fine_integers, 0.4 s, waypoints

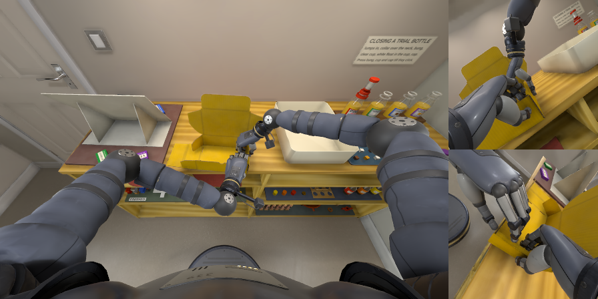R 555 -102 880, -1 -14 -99, 9 99 -14, 9, tips 16 32 124, 22 56 125, 4 56 125, -13 56 121, -28 53 109. L 480 -82 901, 59 -24 -77, -75 17 -64, 33, tips 16 -30 123, 21 -85 125, 4 -70 125, -12 -68 121, -28 -71 109. Base. Head 0 52. Camera 124 0 1460, 62 0 -78, 0 -100 0
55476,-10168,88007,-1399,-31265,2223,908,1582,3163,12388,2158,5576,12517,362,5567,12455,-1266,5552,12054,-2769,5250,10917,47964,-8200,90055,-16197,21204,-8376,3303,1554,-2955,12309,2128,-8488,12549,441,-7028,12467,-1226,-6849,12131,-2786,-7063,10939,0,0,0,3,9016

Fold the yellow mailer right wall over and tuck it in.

55500,-10276,87891,-1419,-31255,2224,0,1637,4422,11969,2055,4782,12235,400,5088,12247,-1227,5466,12026,-2765,5235,10913,47990,-7950,88367,-16653,21684,-7289,1909,1517,-3070,12268,2137,-7129,12459,438,-7058,12476,-1229,-6899,12134,-2777,-7048,10937,-6,-1,-2,17,9011
